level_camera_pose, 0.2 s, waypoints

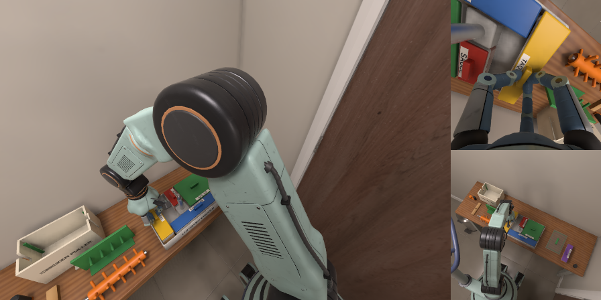R -262 553 279, 1 100 1, -72 1 -69, 6, tips 0 -15 144, 5 7 142, -5 7 141. Base. Head -45 40. Camera 635, 0 65 76, 100 0 0
R434638320501600501428501431006t500500500i500500500m500500500 B500500500 E500500

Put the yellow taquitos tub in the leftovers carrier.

R434641320501600501428501431008t500522487i481486484m518486485
